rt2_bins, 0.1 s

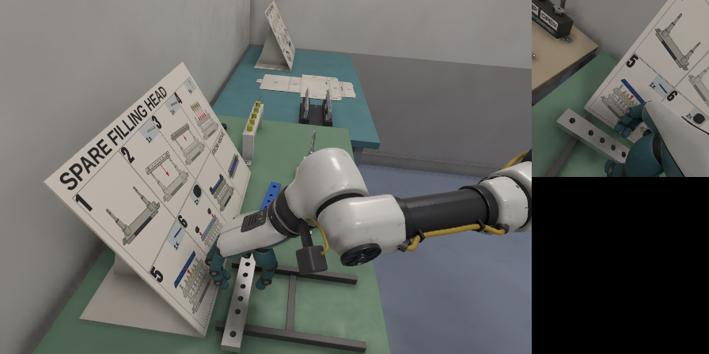R 665 -311 42, 0 0 -100, 92 -39 0, 41, tips 15 19 124, 23 75 125, 6 75 125, -10 40 66, -21 39 59. Base. Camera 737 -9 470, -25 -77 -59, -96 27 6

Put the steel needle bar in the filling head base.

0 128 128 125 128 128 128 146 128 128 128 128 128 128 128 128 128 128 128 128 128 128 128 128 128 128
